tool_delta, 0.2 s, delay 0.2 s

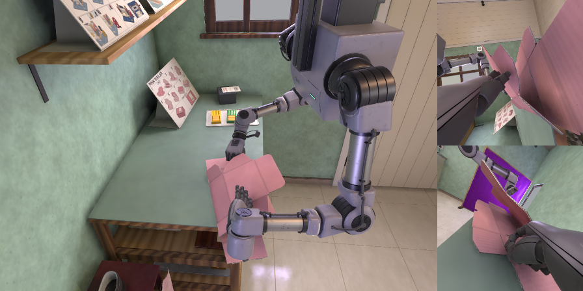R 60 855 1009, -1 93 -37, -35 -35 -87, 0, tips 33 78 95, 25 92 126, 5 40 64, -11 38 58, -27 36 54. L -5 776 680, -60 50 62, -67 11 -73, 30, tips 55 -104 75, 31 -144 92, 5 -154 102, -20 -145 98, -44 -122 86. Base. Camera 1653, -2 58 81, 100 4 0

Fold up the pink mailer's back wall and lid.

R444463478506493481500t500500500i501509498m500500501r500500500l500500500 L500501501499499501502t506502500i500500504r500501500l500500500 B500500500
